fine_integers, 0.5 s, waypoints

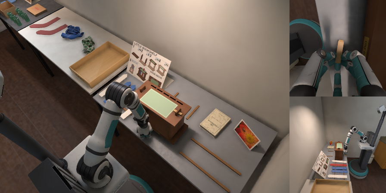R 469 92 26, 0 0 -100, 52 -86 0, 10, tips 0 -16 145, 17 1 144, 8 11 143, -6 8 141, -10 -7 142. Base. Camera 57 -441 1365, 40 46 -79, 67 -73 -9
46860,9160,2647,-30253,-8420,-30,1019,0,-1640,14463,1663,97,14365,778,1057,14324,-624,751,14132,-1005,-666,14238,0,0,0

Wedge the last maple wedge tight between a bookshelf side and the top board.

46835,9171,4049,-30270,-8300,-74,0,0,-503,13777,-195,-939,13517,-18,26,13529,-215,484,13943,-195,411,13536,-8,4,0
